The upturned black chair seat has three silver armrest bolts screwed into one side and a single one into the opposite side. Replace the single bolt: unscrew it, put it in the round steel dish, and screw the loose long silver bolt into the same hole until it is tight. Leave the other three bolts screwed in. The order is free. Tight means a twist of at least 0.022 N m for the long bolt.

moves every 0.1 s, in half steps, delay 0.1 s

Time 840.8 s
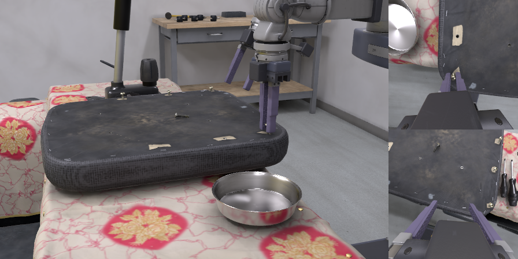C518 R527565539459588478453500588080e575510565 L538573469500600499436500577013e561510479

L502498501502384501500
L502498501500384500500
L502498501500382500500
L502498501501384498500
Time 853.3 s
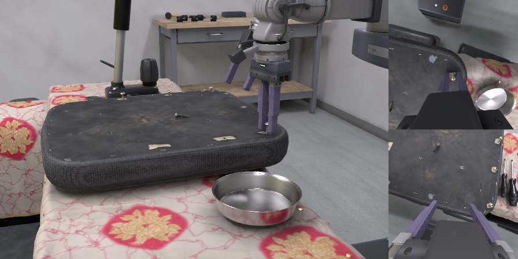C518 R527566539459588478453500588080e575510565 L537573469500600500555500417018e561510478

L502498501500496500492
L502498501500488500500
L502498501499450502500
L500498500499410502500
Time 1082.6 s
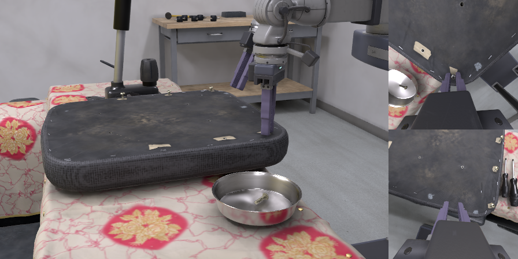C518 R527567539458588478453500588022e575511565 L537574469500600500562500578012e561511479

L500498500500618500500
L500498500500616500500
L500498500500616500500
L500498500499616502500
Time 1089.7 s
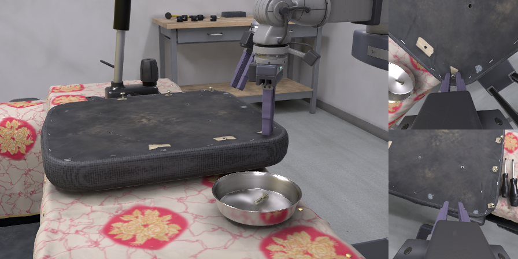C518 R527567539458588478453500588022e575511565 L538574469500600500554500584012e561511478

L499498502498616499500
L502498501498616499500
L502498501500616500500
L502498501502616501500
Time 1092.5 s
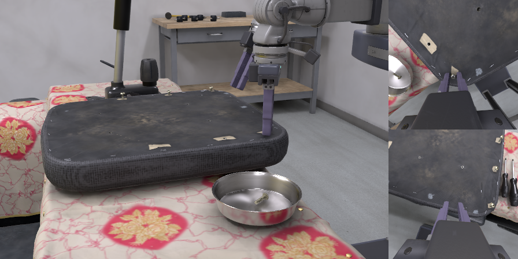C518 R527567539458588478453500588022e575511565 L538574469500600500504500600017e561511479

L500498500500382500500
L502498501499384502500
L502498501499384502500
L500498500502384501500
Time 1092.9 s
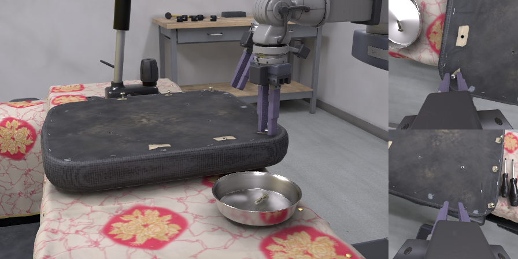C518 R527567539458588478453500588022e575511565 L538574469500600499428500570017e561511479

L500498500502384501500
L500498500500384500500
L500498503500386500500
L500498500500384500500
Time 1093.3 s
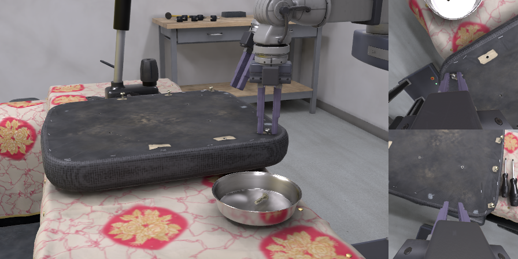C518 R527567539458588478453500588022e575511565 L537574469500600500400500493017e561511479

L500498500500384500500
L500498500500384500500
L502498501500384503500
L502498501499384502500
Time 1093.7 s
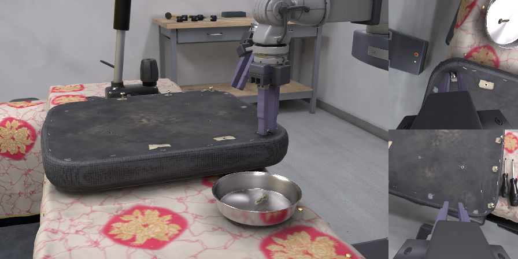C518 R527567539458588478453500588022e575511565 L537574469500600500438500422017e561511479

L502498501500384500500
L500498500500390500500
L500498500500430500500
hold
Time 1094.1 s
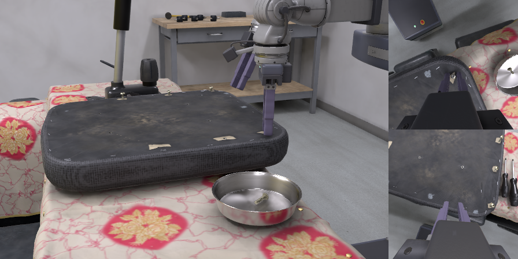C518 R527567539458588478453500588022e575511565 L538574469500600500511500401017e561511479

L500498500500496500500
hold
L500498500500500500492
L502498501500502500500
L502498501500512500500
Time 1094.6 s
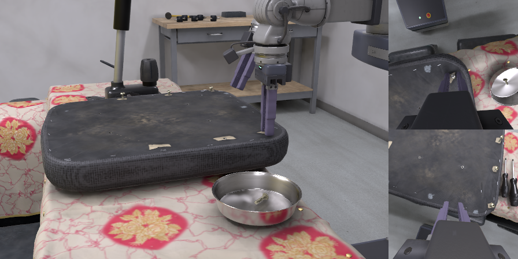C518 R527567539458588478453500588022e575511565 L538574469500600500516500401017e561511479

L500498500500550500500
L499498502500590500500
L499498502500612500500
L499498502500616500500
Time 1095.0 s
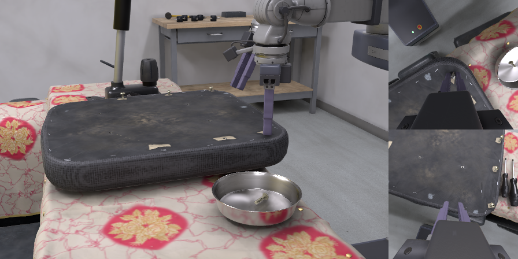C518 R527567539458588478453500588022e575511565 L538574469500600500463500407012e561511479

L499498502500616500500
L499498502500616500500
L499498502500614500500
L500498503500616500500
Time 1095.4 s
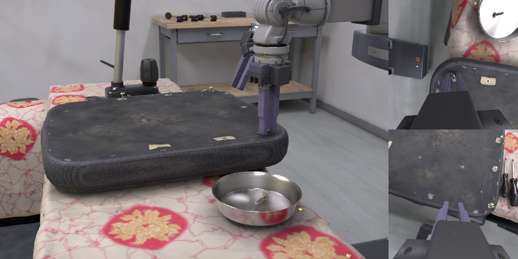C518 R527567539458588478453500588022e575511565 L538574469500600499406500465012e561511479

L500498503500616500500
L500498503500618500500
L500498503500616500500
L500498503500616500500
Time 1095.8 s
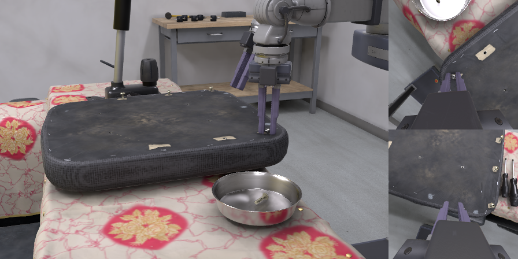C518 R527567539458588478453500588022e575511565 L537574469500600499411500546012e561511479

L500498503501616498500
L502498501501616498500
L502498501500616500500
L502498501500616500500
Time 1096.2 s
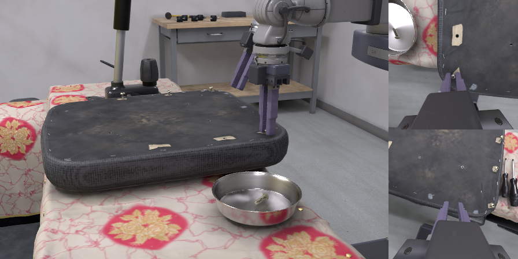C518 R527567539458588478453500588022e575511565 L537574469500600500474500596012e561511478

L502498501500618500500
L502498501500616500500
L502498501500618500500
L502498501500616500500
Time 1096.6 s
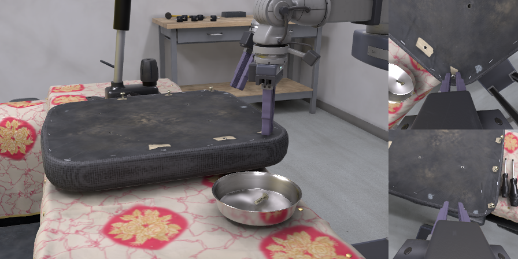C518 R527567539458588478453500588022e575511565 L537574469500600500554500584012e561511478

L502498501499616502500
L502498501499616502500
L500498500500616500500
L500498500498618499500
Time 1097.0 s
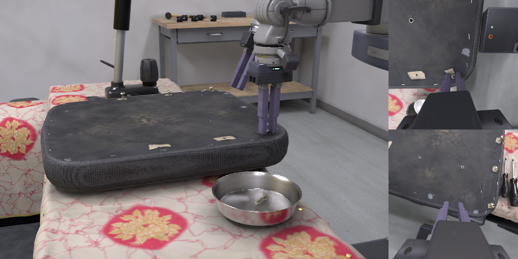C518 R527567539458588478453500588022e575511565 L537574469500600500599500517012e561511478

L500498500500616500500
L500498500500616500500
L500498500500616500500
L500498500499608502500
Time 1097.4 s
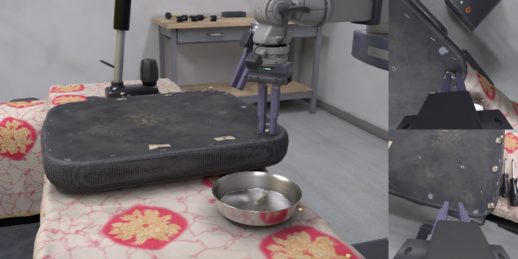C518 R527567539458588478453500588022e575511565 L538574469500600500579500438012e561511478

L500498500499572502500
hold
hold
hold
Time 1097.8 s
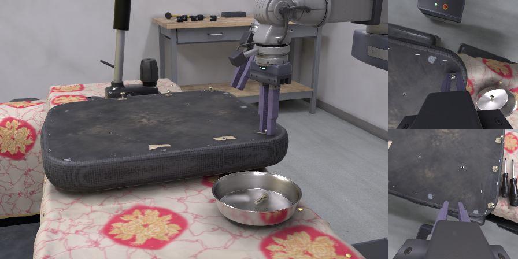C518 R527567539458588478453500588022e575511565 L538574469500600500556500417012e561511479

L500498500500498500506
L500498500500488500500
L500498500500450500500
L500498500500410500500
L502498501500388500500
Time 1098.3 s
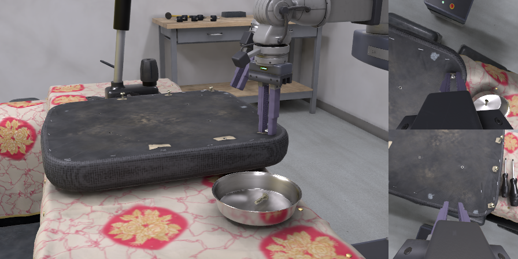C518 R527567539458588478453500588022e575511565 L537574469500600500580500440018e561511478

L500498503500384500500
L500498503500384500500
L500498500500386500500
L500498500500384500500
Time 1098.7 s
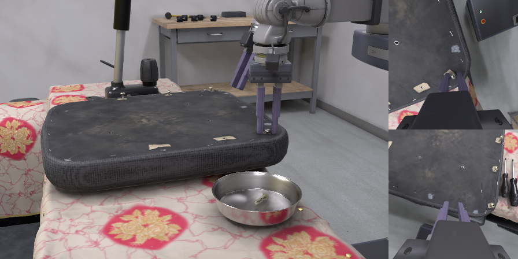C518 R527567539458588478453500588022e575511565 L537574469500600500598500518018e561511478

L500498500500384500500
L502498501500382500500
L502498501500384500500
L502498501500384500500
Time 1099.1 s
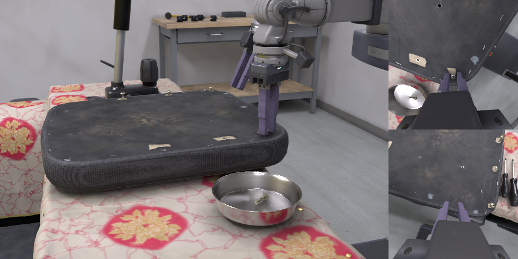C518 R527567539458588478453500588022e575511565 L538574469500600500552500585018e561511479

L500498500500384500500
L500498500500382500500
L500498500500384500500
L502498501500386500500
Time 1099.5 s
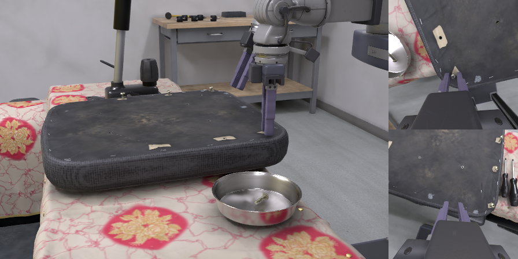C518 R527567539458588478453500588022e575511565 L537574469500600500472500596018e561511479

L502498501500384500500
L500498500500384500500
L500498500500384500500
L500498500502384501500
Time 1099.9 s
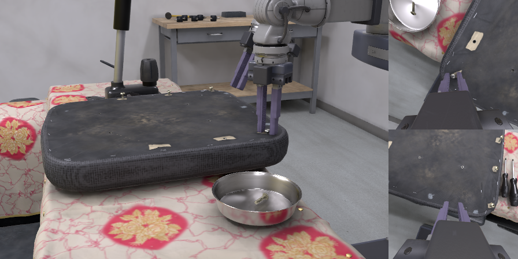C518 R527567539458588478453500588022e575511565 L537574469500600500410500544018e561511479

L500498500502384501500
L500498500500384500500
L502498501500384500500
L500498503500384500500
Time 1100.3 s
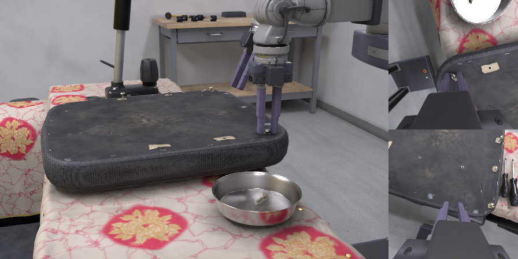C518 R527567539458588478453500588022e575511565 L538574469500600500407500463018e561511478

L500498500500384500500
L500498500500384500500
L500498500500384500500
L502498501500384500500
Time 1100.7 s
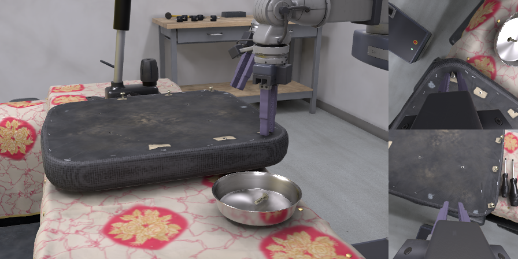C518 R527567539458588478453500588022e575511565 L537574469500600500465500406018e561511478

L502498501500392500500
L502498501499432502500
L500498500499472502500
hold
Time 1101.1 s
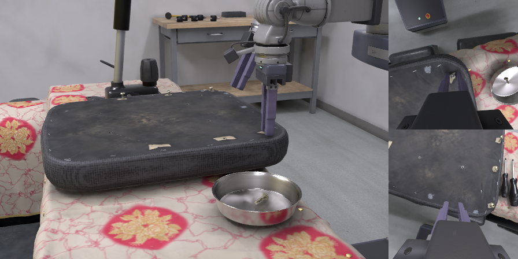C518 R527567539458588478453500588022e575511565 L538574469499600500516500401018e561511479

hold
L500498500500504500492
L500498500500512500500
L502498501500550500500
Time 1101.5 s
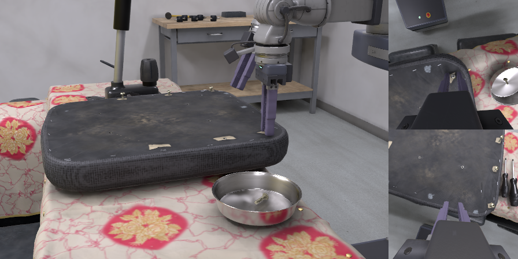C518 R527567539458588478453500588022e575511565 L537574469499600500513500401018e561511479

L502498501500590500500
L500498500500610500500
L499498502498616499500
L499498502498616499500
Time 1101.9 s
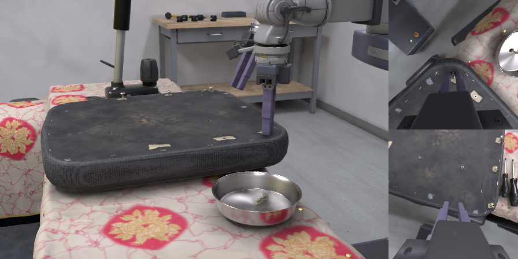C518 R527567539458588478453500588022e575511565 L538574469500600500445500417012e561511479

L499498502500616500497
L500498503500616500500
L500498503500616500500
L500498503500616500500
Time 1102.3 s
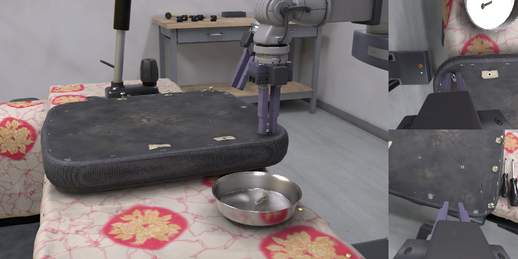C518 R527567539458588478453500588022e575511565 L538574469500600499401500485012e561511479

L500498503500616500500
L502498501500616500500
L502498501500616500500
L502498501500616500500
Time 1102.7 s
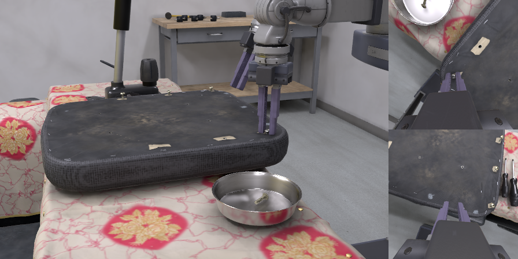C518 R527567539458588478453500588022e575511565 L537574469499600500423500563012e561511479

L500498503498616499500
L502498501498616499500
L502498501498618499500
L502498501500616500500
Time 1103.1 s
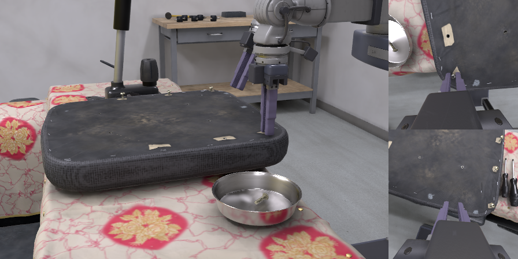C518 R527567539458588478453500588022e575511565 L537574469500600500495500600012e561511479

L502498501500616500500
L502498501500616500500
L502498501498616499500
L502498501498618499500
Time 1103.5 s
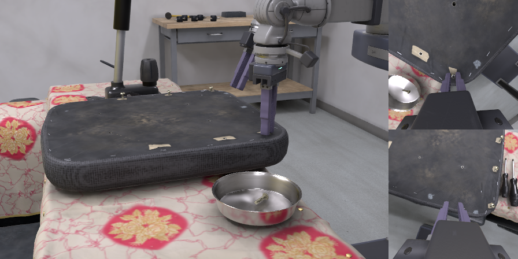C518 R527567539458588478453500588022e575511565 L537574469500600500570500571012e561511479

L502498501500618500500
L500498500500618500500
L500498500500616500500
L500498500500616500500
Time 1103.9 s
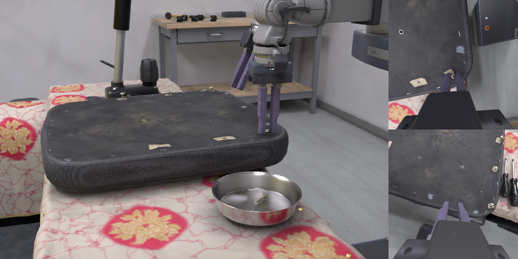C518 R527567539458588478453500588022e575511565 L538574469500600500600500496012e561511478

L500498500500616500500
L500498500499616502500
L500498500499610502500
L500498500500570500500
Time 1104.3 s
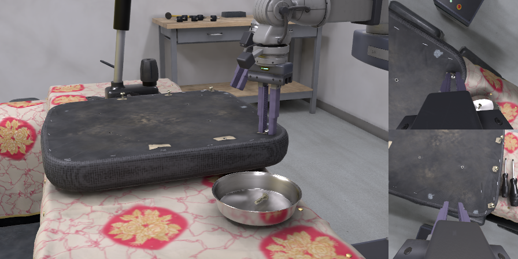C518 R527567539458588478453500588022e575511565 L538574469500600500565500424012e561511479

hold
hold
L500498500499500502500
hold
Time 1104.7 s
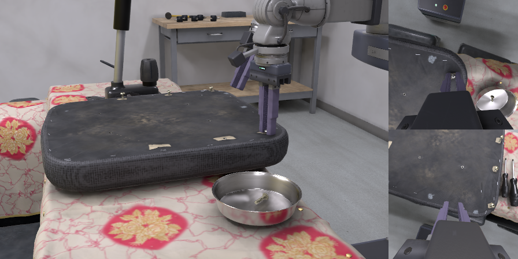C518 R527567539458588478453500588022e575511565 L538574469500600500555500417012e561511479

hold
L500498500500498500506
L500498500500488500500
L500498500500450500500
L500498500500410500500
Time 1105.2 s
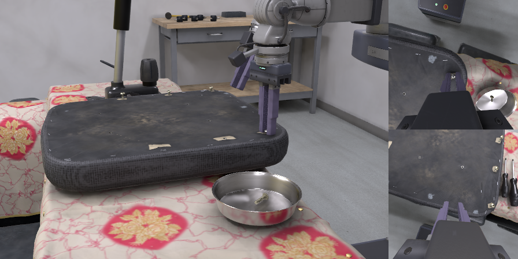C518 R527567539458588478453500588022e575511565 L538574469500600500561500421012e561511478

L502498501500388500500
L500498503500384500500
L500498503499382502500
L500498500499384502500
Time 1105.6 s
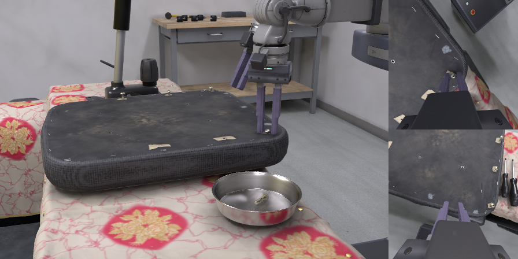C518 R527567539458588478453500588022e575511565 L537574469500600500599500488018e561511479

L502498501500386500500
L502498501500384500500
L500498500500384500500
L500498500502382501500
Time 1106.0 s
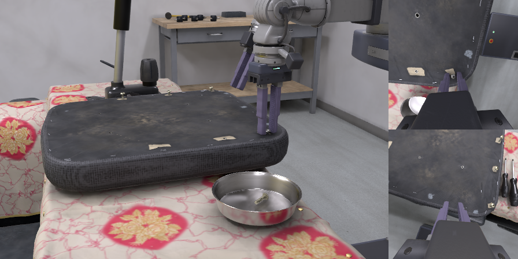C518 R527567539458588478453500588022e575511565 L538574469500600499576501565018e561511479

L500498500502384501500
L502498501500384500500
L502498501500384500500
L500498500500384500500
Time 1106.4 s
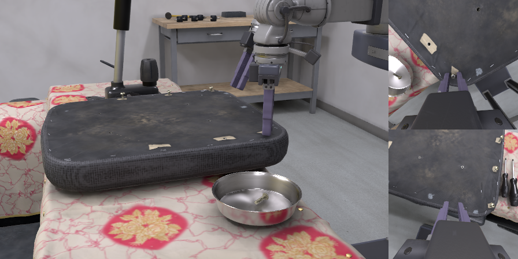C518 R527567539458588478453500588022e575511565 L538574469500600500503500600018e561511479

L500498500500384500500
L500498500500384500500
L502498501502384501500
L502498501502382501500
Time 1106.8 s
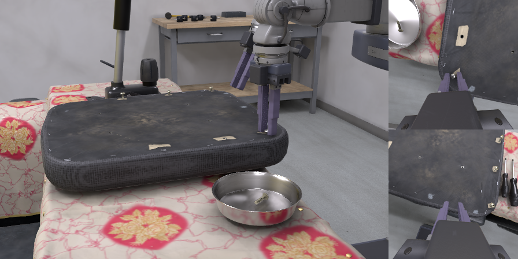C518 R527567539458588478453500588022e575511565 L537574469500600499428500570018e561511479

L500498500500384500500
L500498500500384500500
L500498500500382500500
L500498500502384501500
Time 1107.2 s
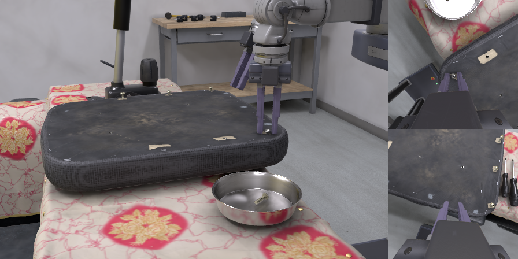C518 R527567539458588478453500588022e575511565 L538574469500600500400500493018e561511479

L500498500500386500500
L502498501500384500500
L500498503500382500500
L500498500500384500500
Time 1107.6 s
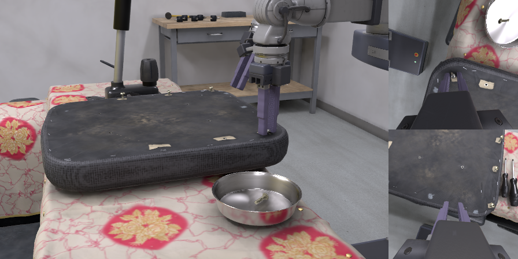C518 R527567539458588478453500588022e575511565 L538574469500600500438500422018e561511479

L500498500500384500500
L500498500499392502500
L502498501499430502500
hold
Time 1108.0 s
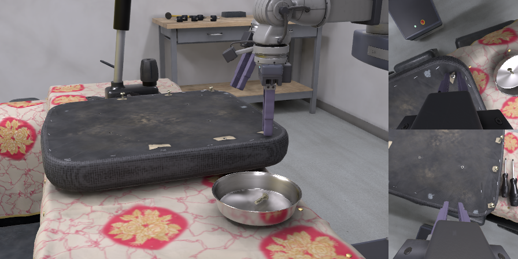C518 R527567539458588478453500588022e575511565 L537574469500600500511500401018e561511479

hold
hold
L500498500500502500492
L500498500500512500500
L500498500500550500500
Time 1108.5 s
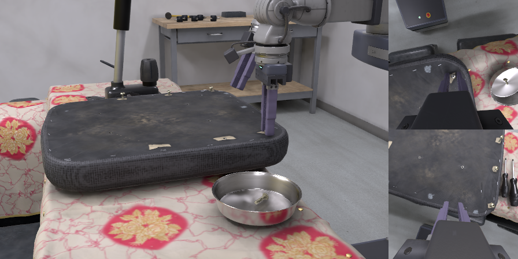C518 R527567539458588478453500588022e575511565 L538574469500600500515500401018e561511479

L500498500500590500500
L500498500500610500500
L502498501500614500500
L502498501500616500500
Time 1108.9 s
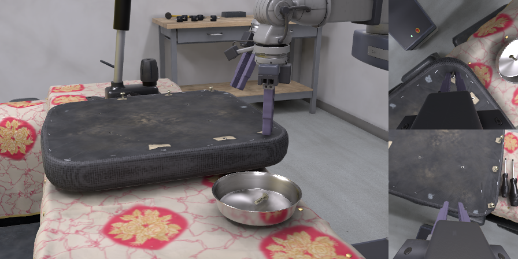C518 R527567539458588478453500588022e575511565 L537574469500600500454500411012e561511479

L502498501500616500497
L500498500498616499500
L500498500498616499500
L502498501500616500500
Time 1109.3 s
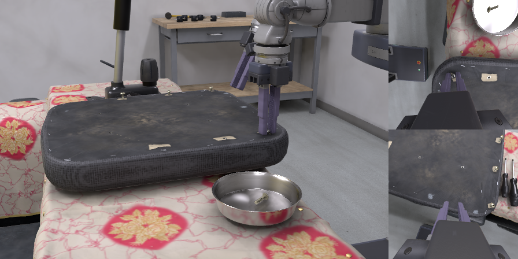C518 R527567539458588478453500588022e575511565 L538574469500600500403500475012e561511479

L502498501500618500500
L502498501500616500500
L500498500498616499500
L500498500498616499500
